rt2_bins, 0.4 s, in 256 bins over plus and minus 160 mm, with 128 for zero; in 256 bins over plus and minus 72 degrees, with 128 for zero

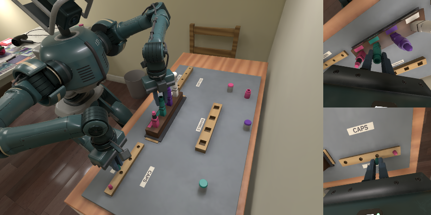R 430 -314 75, -1 0 -100, 0 -100 0, 10. L 459 -32 127, 0 1 -100, 68 73 0, 23. Base. Camera 752 -512 604, -39 63 -67, 89 43 -11

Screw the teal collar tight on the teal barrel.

0 128 128 128 128 128 128 255 128 128 128 127 129 50 226 128 128 128
